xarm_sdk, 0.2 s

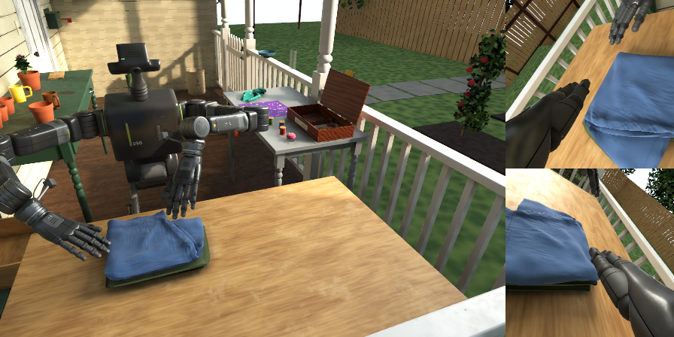R 611 -228 97, 2 13 -99, 52 85 12, 30, tips 56 104 74, 27 144 97, 4 153 102, -17 145 97, -40 123 85. L 561 89 169, -2 4 -100, -86 51 4, 30, tips 55 -104 74, 27 -144 97, 5 -153 102, -17 -145 97, -39 -123 85. Base. Camera 1419 17 756, -82 28 -50, 32 95 0
right.set_servo_cartesian([611.3, -227.7, 97.2, 173.2, -2.6, 148.7])
right.set_gripper_position(262)
right.move_thumb(55.7, 103.8, 74.3)
right.move_index(27.0, 143.6, 96.5)
right.move_middle(4.3, 153.2, 101.8)
right.move_ring(-17.4, 144.7, 97.0)
right.move_little(-40.0, 122.7, 85.2)
left.set_servo_cartesian([560.8, 89.2, 168.9, 177.6, 1.3, -120.5])
left.set_gripper_position(265)
left.move_thumb(55.2, -103.6, 74.1)
left.move_index(27.0, -143.6, 96.9)
left.move_middle(4.5, -153.5, 101.5)
left.move_ring(-17.3, -144.7, 97.5)
left.move_little(-39.5, -122.9, 85.0)
base.move(0.0, 0.0, 0.0)

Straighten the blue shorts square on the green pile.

right.set_servo_cartesian([614.2, -232.7, 71.9, 171.0, -2.1, 155.3])
right.set_gripper_position(264)
right.move_thumb(55.1, 103.7, 74.2)
right.move_index(27.1, 143.7, 96.4)
right.move_middle(4.0, 152.8, 102.4)
right.move_ring(-17.4, 144.4, 97.4)
left.set_servo_cartesian([560.7, 89.5, 168.5, 177.6, 1.3, -120.5])
left.set_gripper_position(264)
left.move_thumb(55.2, -103.6, 74.2)
left.move_index(26.8, -143.6, 97.2)
left.move_middle(4.6, -153.4, 101.6)
left.move_ring(-17.3, -144.4, 98.1)
left.move_little(-39.4, -123.0, 84.9)
